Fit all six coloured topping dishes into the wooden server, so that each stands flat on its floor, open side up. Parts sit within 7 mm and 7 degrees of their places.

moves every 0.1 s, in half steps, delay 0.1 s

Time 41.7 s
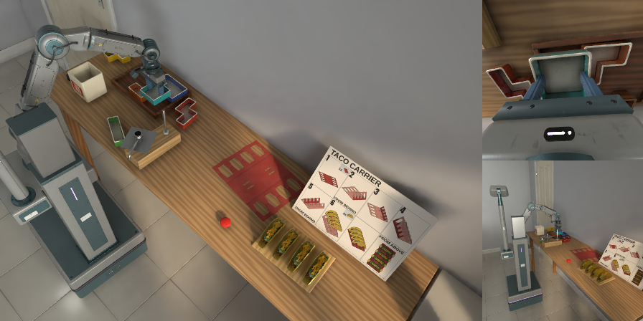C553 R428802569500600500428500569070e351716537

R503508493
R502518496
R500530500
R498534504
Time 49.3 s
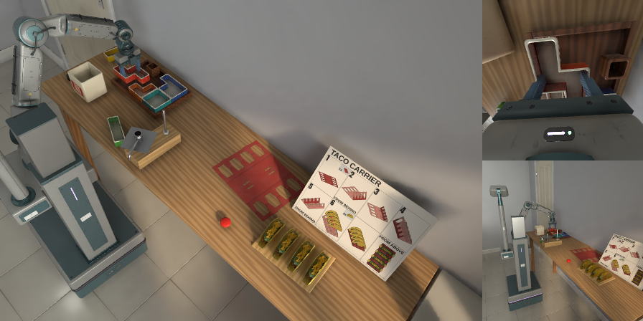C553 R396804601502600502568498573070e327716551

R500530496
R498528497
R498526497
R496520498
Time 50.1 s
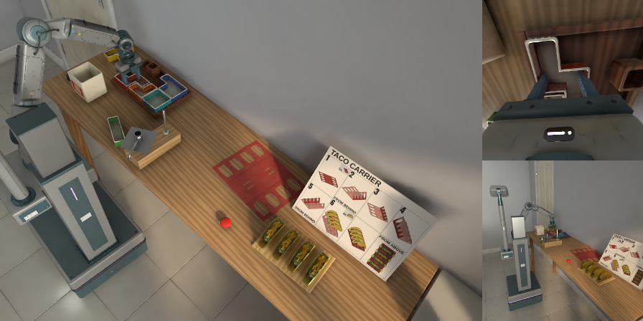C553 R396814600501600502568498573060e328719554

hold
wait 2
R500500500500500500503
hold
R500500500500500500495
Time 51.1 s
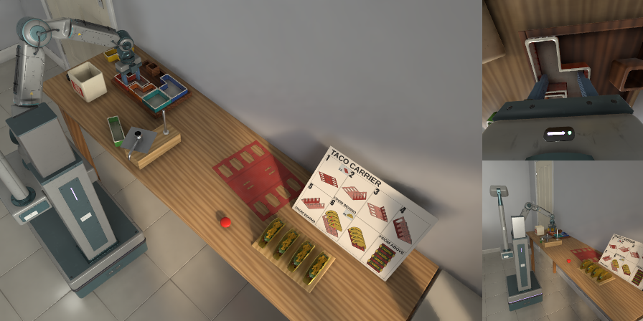C553 R396814600501600502568498573059e328718554

R498434478
R496434448500506500500
R495458413497512502500
R494480390495514503460
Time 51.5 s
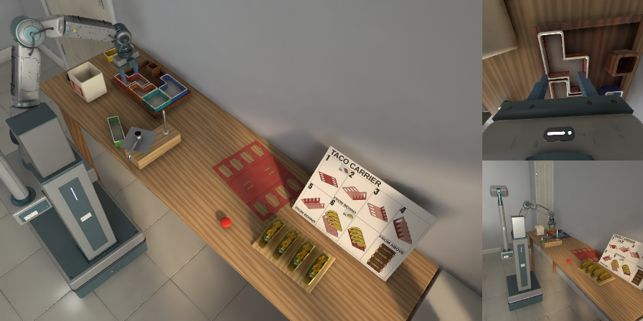C553 R395802594502600502569498572059e326713546

R492494384497516502460
R491498382500518500460
R492500384500518500488
R492500384498518501500
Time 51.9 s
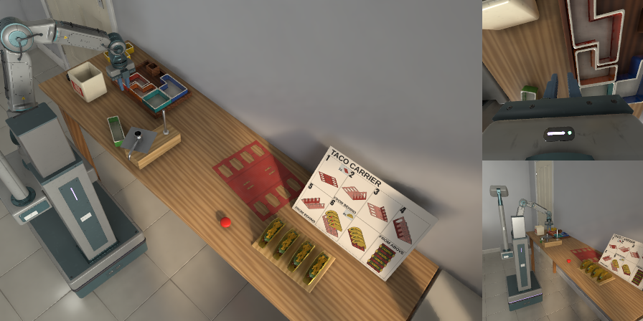C553 R394800573500600500576500565019e324706530

R494502383498518501500
R494504383500518500500
R492508384500518500500
R493514396497518499500
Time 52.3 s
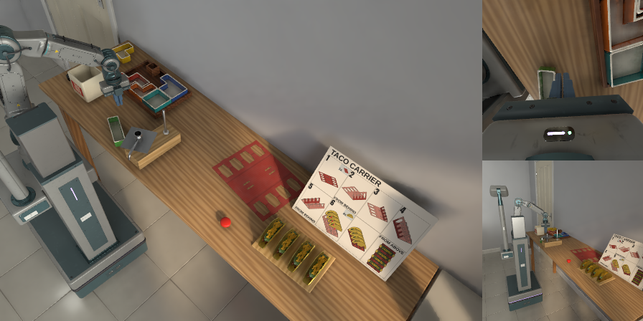C553 R392801545500600501585500552003e323701508

R495520413497518499500
R497522440498514501500
R499522465500508500500
R499516484500504500500
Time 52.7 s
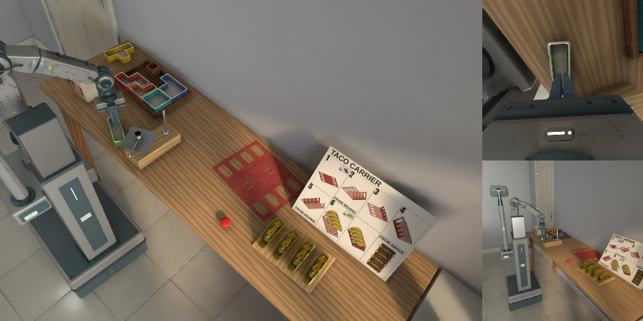C553 R391804526500600500591500541003e322701493

R500508496
hold
hold
hold
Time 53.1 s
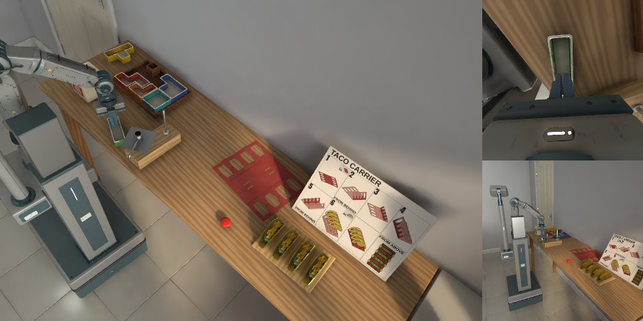C553 R391807524500600500592500540003e322701494

R500514500499502498500
R498528501497504499500
R497540502498502501500
R499544503
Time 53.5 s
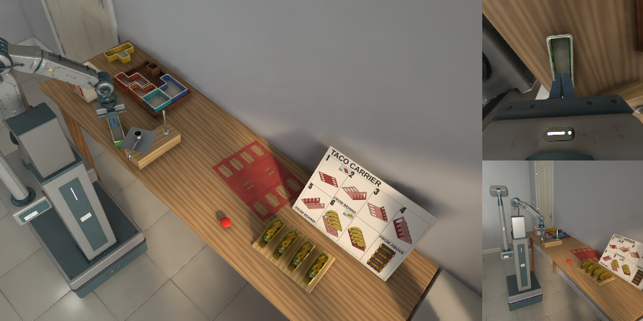C553 R391809524500600500592500539003e323701498

R500540500
R500528500500500500523
R502516499
R500508500
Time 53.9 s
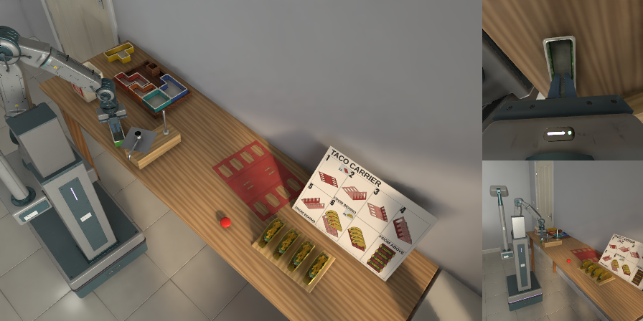C553 R390818524500600499592500538021e325702511

hold
R500508500
hold
R500504500
R500486504
R501464513502494499500
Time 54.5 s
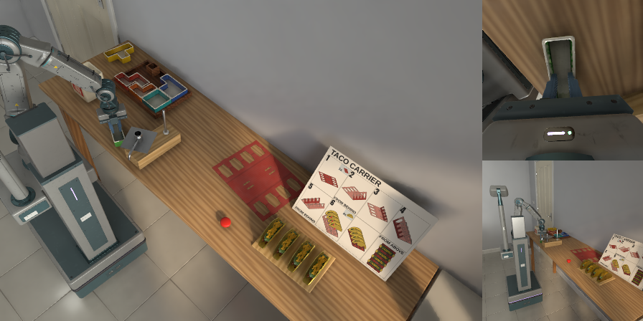C553 R391818524500600499592500538020e325702512

R504438536502482499500
R506428558500470500500
R505446561500468500500
R503472546500476500500
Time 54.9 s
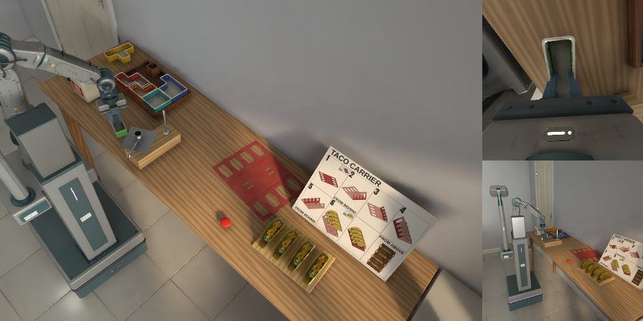C553 R391807532500600500587500549021e323701502

R501490523500486500500
hold
hold
hold
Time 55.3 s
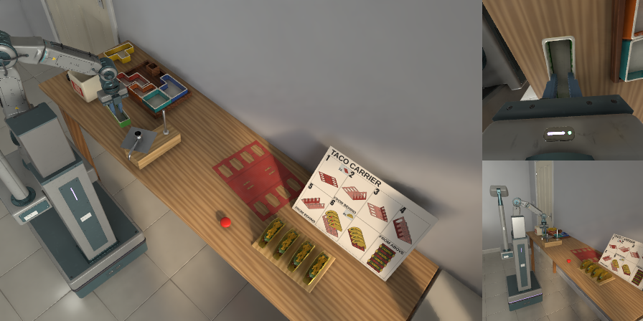C553 R392803538500600500580500560021e323701504

R502494515500492500500
R505488535500480500500
R508482568500462500500
R507482597500444500500
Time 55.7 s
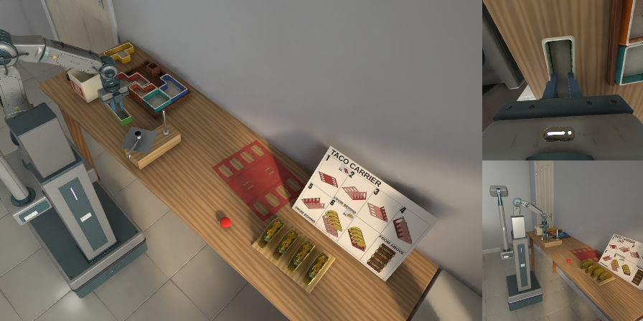C553 R392802540500600500578500563021e323701507

R510486619500432500500
R511490628501426502500
R511494633501422502500
R512496635502422499500
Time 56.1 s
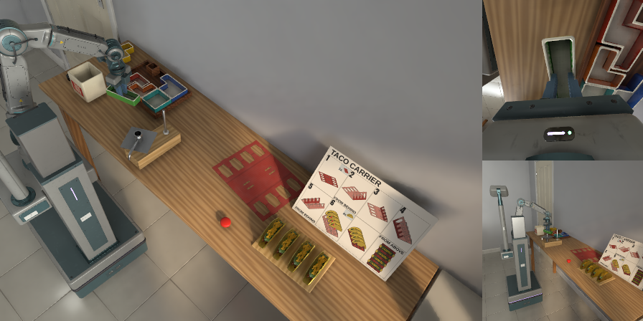C553 R394799565500600500538500592021e323705527

R512498635502424499500
R514500633503424501500
R513502632503422501500
R512502627502424499500
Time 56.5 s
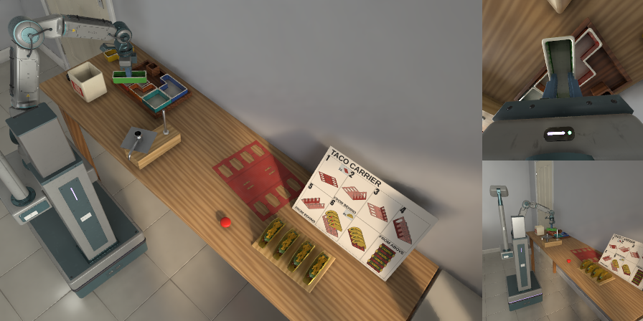C553 R397799594500600500482500598021e328713546

R510504610502430499500
R509508585502442499500
R507508552502458499500
R504508528502474499500
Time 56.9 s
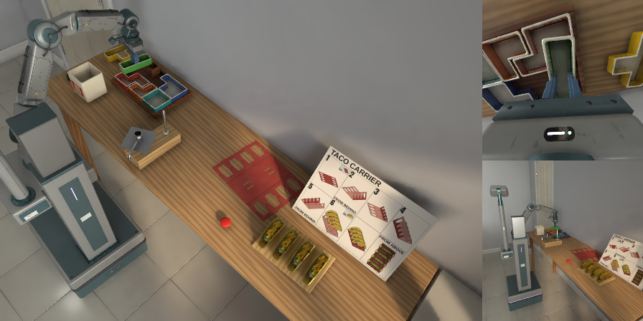C553 R399800617500600499435500576021e336724559

R500504512
R500500504500498500500
R500498500
hold
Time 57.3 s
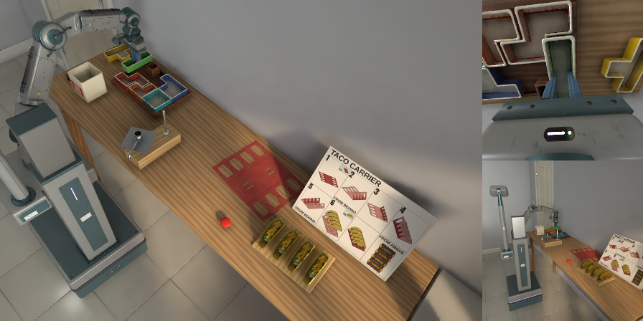C553 R399801622500600500427500568021e338726561

hold
hold
hold
R499504503
R497510507
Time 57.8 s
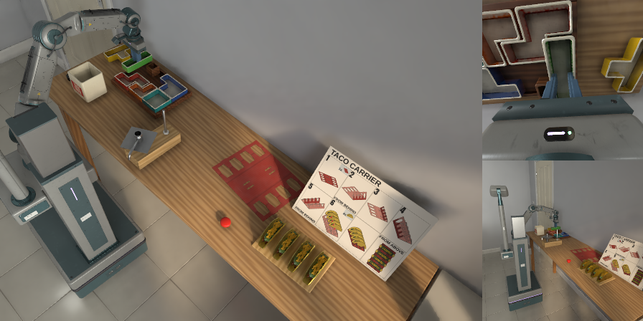C553 R400802621500600500427500568021e338726561

R497522507
R498532501
R500534496
R499532491
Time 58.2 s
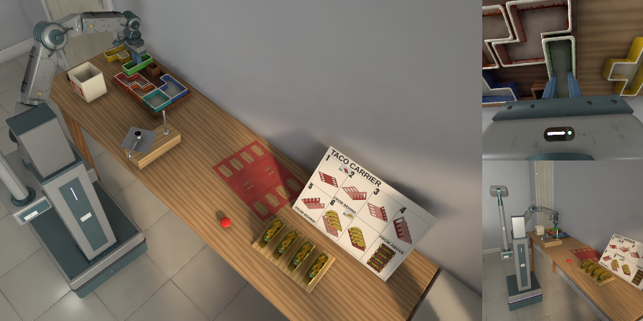C553 R399806622500600500427500568021e338728562

R500528493
R501526497
R500520500
R500512500500500500490
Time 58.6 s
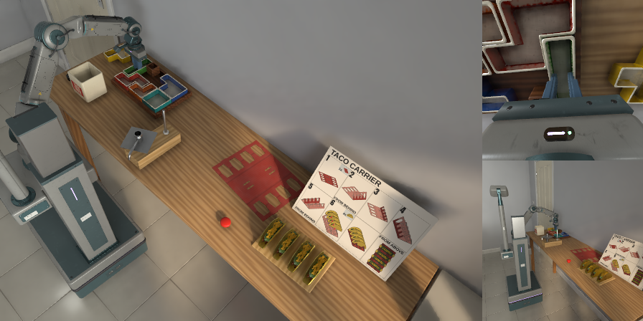C553 R399813621500600500427500568021e338728563

R500504500
R500504500
hold
hold
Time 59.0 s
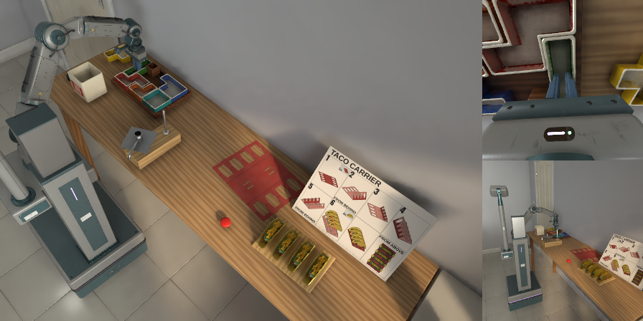C553 R399814621500600500427500568011e338729564

hold
R500484500500500500503
R497464499
R480440506502500499496
R457428518500502500500
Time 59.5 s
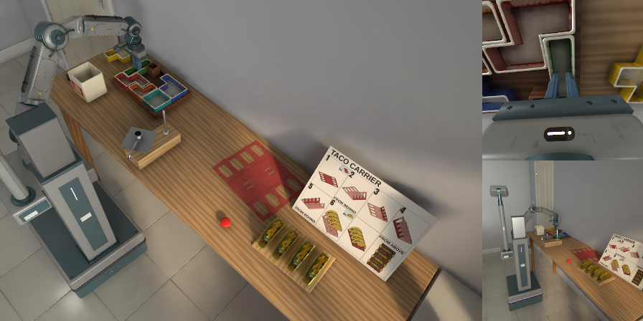C553 R399811621500600500427500568014e338728563

R427444542500504500500
R409474565500506500540
R411496587498508501540
R426506599498510501539
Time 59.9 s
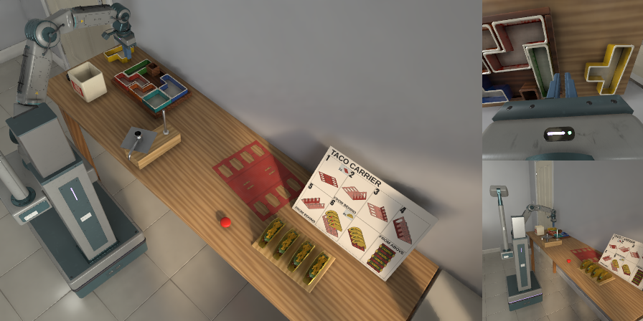C553 R385800630500600500429500570013e331725562

R451518595500510500500
R470526579501508502500
R486528549501506502500
R496526524
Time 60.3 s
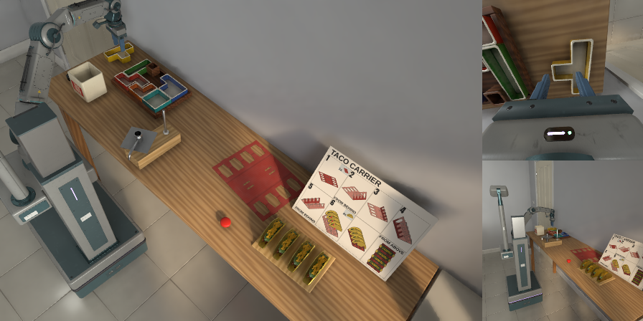C553 R373803649500600500434500575052e329737574

R500514507502502499500
hold
hold
hold
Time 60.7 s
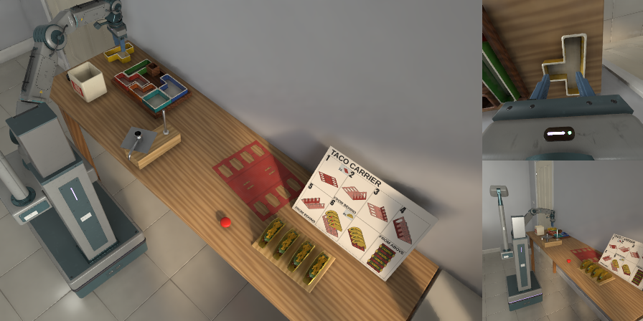C553 R373807652500600500435500576052e329740576

hold
R498514501
R498528504
R498542504
R499544503
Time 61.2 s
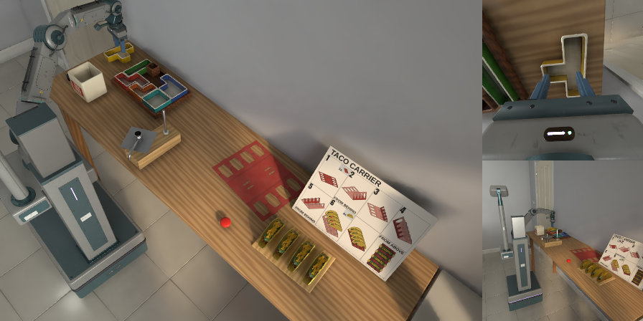C553 R373810653500600500435500576052e329741576

R500538500
R500528500500500500524
R499516498
hold
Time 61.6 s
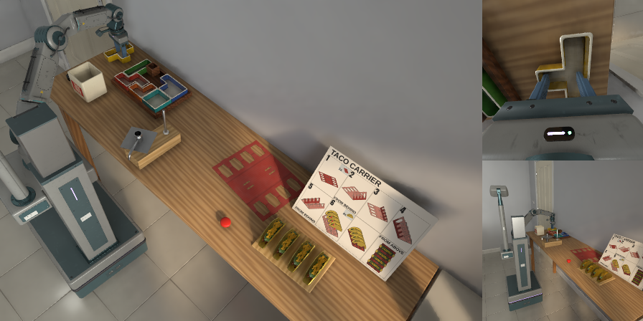C553 R373818653500600500435500576068e329743578

R499506498
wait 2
R500492500
R502474496
R515442486501490502500
